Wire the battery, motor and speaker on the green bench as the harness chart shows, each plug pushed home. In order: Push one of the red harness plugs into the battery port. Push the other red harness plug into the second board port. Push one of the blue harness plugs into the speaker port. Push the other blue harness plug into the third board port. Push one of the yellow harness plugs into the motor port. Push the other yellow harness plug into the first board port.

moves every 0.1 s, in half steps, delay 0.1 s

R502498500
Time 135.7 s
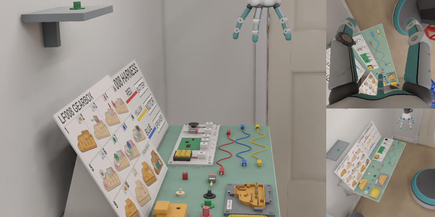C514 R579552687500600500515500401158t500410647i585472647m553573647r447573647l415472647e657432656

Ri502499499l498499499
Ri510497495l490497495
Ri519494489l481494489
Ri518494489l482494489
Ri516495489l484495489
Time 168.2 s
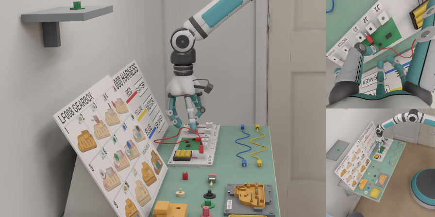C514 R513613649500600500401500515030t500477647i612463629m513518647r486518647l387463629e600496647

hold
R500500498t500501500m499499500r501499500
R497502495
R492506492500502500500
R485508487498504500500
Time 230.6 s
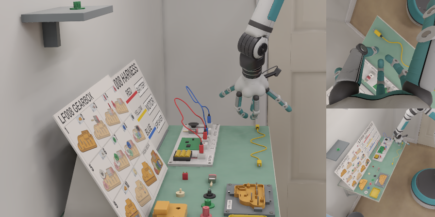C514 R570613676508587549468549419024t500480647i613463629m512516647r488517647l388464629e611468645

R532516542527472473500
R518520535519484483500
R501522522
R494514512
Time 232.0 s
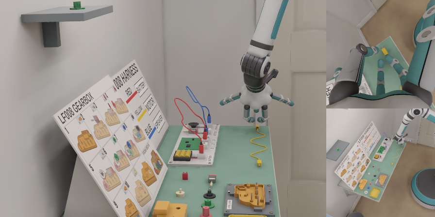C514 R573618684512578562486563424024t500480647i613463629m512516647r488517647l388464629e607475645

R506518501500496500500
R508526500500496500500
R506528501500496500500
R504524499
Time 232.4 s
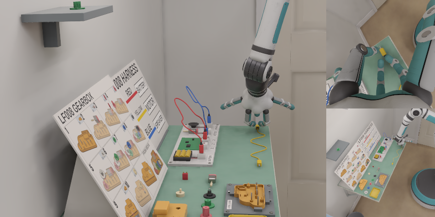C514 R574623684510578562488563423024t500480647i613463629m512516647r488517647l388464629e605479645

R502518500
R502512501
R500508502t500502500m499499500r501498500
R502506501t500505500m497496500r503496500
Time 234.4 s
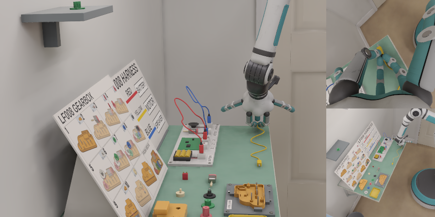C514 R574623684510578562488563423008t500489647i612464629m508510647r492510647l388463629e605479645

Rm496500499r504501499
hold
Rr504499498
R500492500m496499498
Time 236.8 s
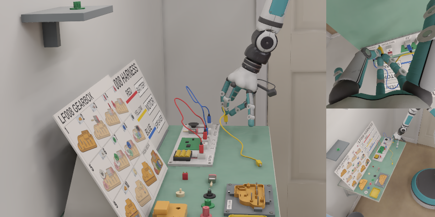C514 R548611675452588506413453489006t500489647i613463629m507508646r493509647l387463629e617462662

R462494486483534533500
R460498487487526526500r507500498
R458502489492516518500m493500498
R468506493496508511500
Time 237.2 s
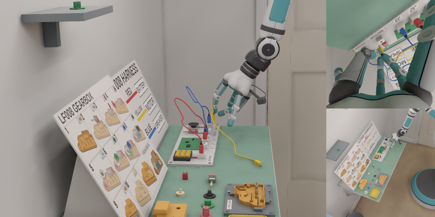C514 R537611672437577509424436511006t500489647i613463629m507509647r494509647l387463629e613466659

R481508498r507499497
R492506500
R498502500
hold
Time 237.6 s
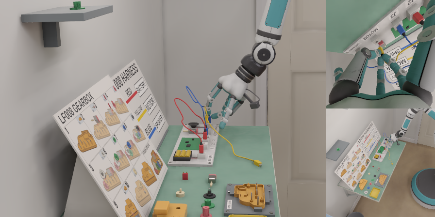C514 R535612672436577509424436512006t500489647i613463629m507509647r493509647l387463629e612469659

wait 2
Rm493500497
hold
R500496502
Rm492499497
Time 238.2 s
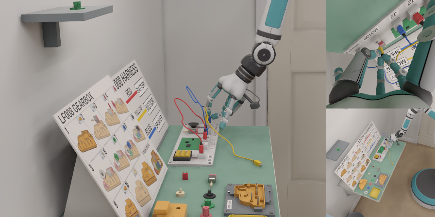C514 R535612672436577509424436512006t500489647i613463629m507509646r494509647l387463629e612469659

Rr507498497
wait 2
R506498501500500498500
R508500500499500496500
R510502498499500496500
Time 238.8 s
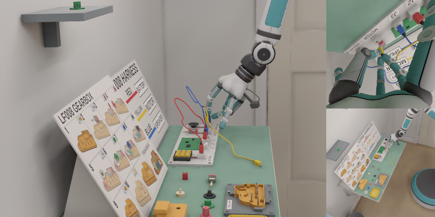C514 R536612672438578509423437512006t500489647i613463629m507509646r494509647l387463629e612468659

R508502498499500496500
hold
Rm491499498
hold
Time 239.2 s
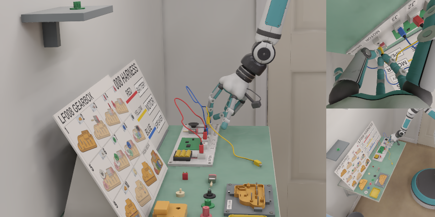C514 R537612672439579509422438512006t500489647i613463629m507509647r493509647l387463629e612468659

Rm491499497
hold
hold
R502498500500500498500r508498496
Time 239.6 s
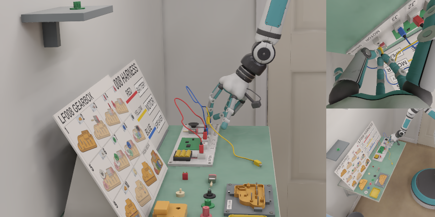C514 R537612672439579509422438512006t500489647i613463629m506509647r493509647l387463629e612468659

R501498498499500496500
Rm493500497
R502502500
R502506501
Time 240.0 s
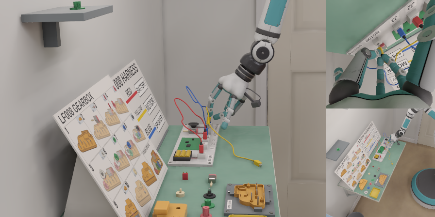C514 R537613671440580509421440512006t500489647i613463629m506509646r493509646l387463629e612468659

R502506501
R500504500
R500504500r509498497
R498506500
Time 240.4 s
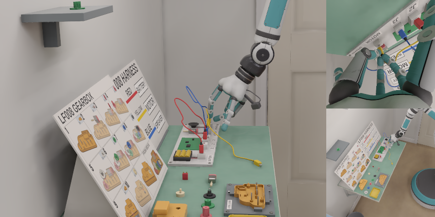C514 R537614671440580509421440512006t500489647i613463629m506509646r493509646l387463629e611469659

R498506500
R498508499
R500510498
R502512500r508497496
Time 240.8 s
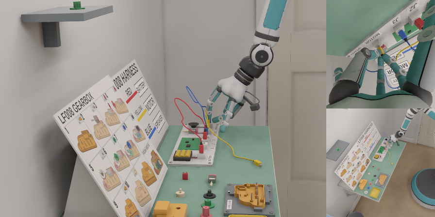C514 R536615671440579509422439512007t500489647i613463629m507510647r494510647l387463629e611471659

R507514503
R509516502
R509518502r508495496
R506520501m491496496r508494495
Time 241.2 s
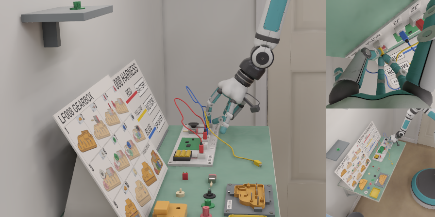C514 R536616671439579509422439512010t500489647i613463629m508512648r493512648l387463629e610472659

R506520501
Rm491493495r509492494
hold
R506516501m490491494r509490493
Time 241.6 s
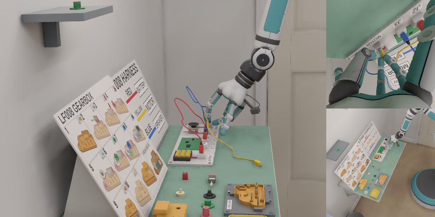C514 R536617671439578509422438512011t500489647i613463629m507513648r493513648l387463629e610473659

Rm490490494
Rm490489493r510489492
Rr510489492
R510516500m490488492r510488491
R512518499r511488491
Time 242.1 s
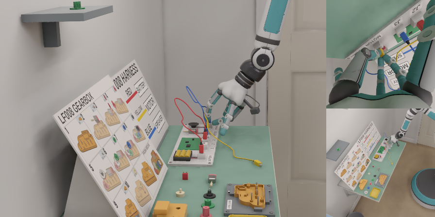C514 R536617671439579509422438512009t500489647i613463629m507511648r492510647l387463629e610473659

R510514500m490489492r511489492
Rm490489492r512490492
hold
Rr512490491
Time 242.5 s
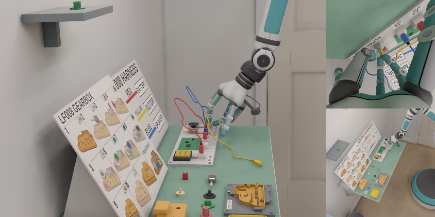C514 R536618671439578509423438512008t500489647i613463629m508510648r492509647l387463629e609473659

R512514499m489489491
Rm489488491r512490491
R512512499t500498500m490490491r511491491
R510508500t500495500m492493491r509494491
R508502500t500492500m495496491r507498492
R506496501t500493500m496498492r506500492
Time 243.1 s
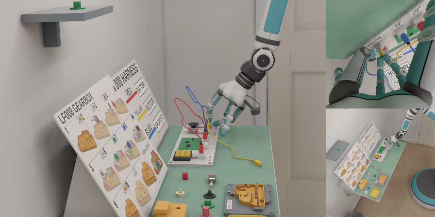C514 R537618671440579509422439512013t500483647i613463629m509510645r492510644l387463629e610473659

R504490501m496499493r505501494
R504486501m496501496r504502496
R504486499m503506504r496505504
R510482498m504507506r495506506
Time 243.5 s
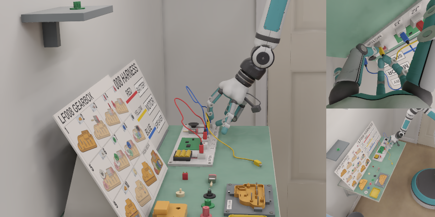C514 R537616671440580509421440512014t500480647i613463629m508511641r494511641l387463629e611471659

R519476495500502498500r495505506
R533472484493510489500m503503503
R541472466486518483500
R536482444480526476500r499500500
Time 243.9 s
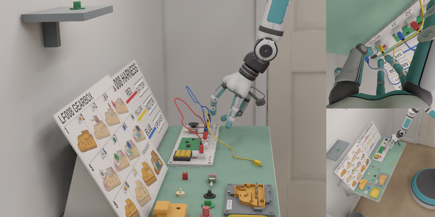C514 R543611667446584508419446521023t500480647i613463629m512516646r489516647l387463629e615463656

R527494430475530471500
R519500424472532469500
R516500428470534470500
R515502431468536468500
